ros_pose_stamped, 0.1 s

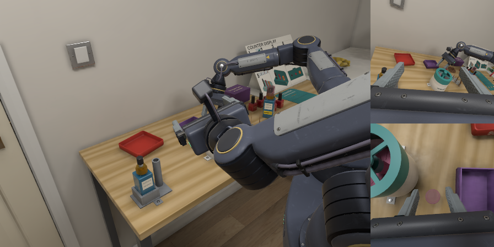R 525 -291 72, 10 45 -89, 98 -21 0, 52. L 368 121 323, 63 -76 -16, -70 -65 30, 110. Base. Camera 162 572 564, 43 -77 -47, -89 -45 -7
right_pose: {position: {x: 0.5250, y: -0.2907, z: 0.0721}, orientation: {x: -0.756, y: -0.610, z: -0.184, w: 0.147}}
right_gripper: {position: 0.0520}
left_pose: {position: {x: 0.3683, y: 0.1212, z: 0.3232}, orientation: {x: 0.732, y: -0.214, z: 0.537, w: 0.361}}
left_gripper: {position: 0.1100}
base: {forward: 0.0000, left: 0.0000, turn_left: 0.000}

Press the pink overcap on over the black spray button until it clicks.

right_pose: {position: {x: 0.5246, y: -0.2909, z: 0.0411}, orientation: {x: -0.756, y: -0.610, z: -0.185, w: 0.147}}
left_pose: {position: {x: 0.3687, y: 0.1211, z: 0.3231}, orientation: {x: 0.731, y: -0.214, z: 0.538, w: 0.361}}
base: {forward: 0.0001, left: 0.0001, turn_left: 0.000}
